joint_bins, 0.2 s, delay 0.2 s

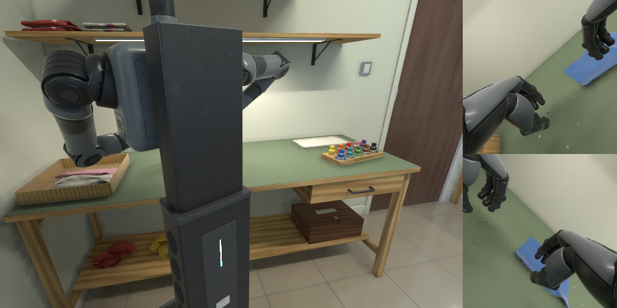R joints 44 96 -92 134 8 -52 109, 440 -307 99, 0 -1 -100, 96 -28 0, 26, tips 17 26 123, 25 68 125, 6 68 125, -14 68 121. L joints 39 10 -62 91 13 -69 46, 525 -143 96, -1 -1 -100, -87 50 0, 26, tips 17 -25 124, 25 -68 125, 6 -68 125, -15 -68 121. Torso joints 703. Base. Camera -572 245 489, 76 -54 -36, -59 -81 -2

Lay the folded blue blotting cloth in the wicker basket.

118 141 125 114 107 153 144 70 128 128 128 128 128 128 128 128 128 128 128 128 142 110 113 102 132 137 145 70 128 128 128 128 128 128 128 128 128 128 128 128 128 128 128 128
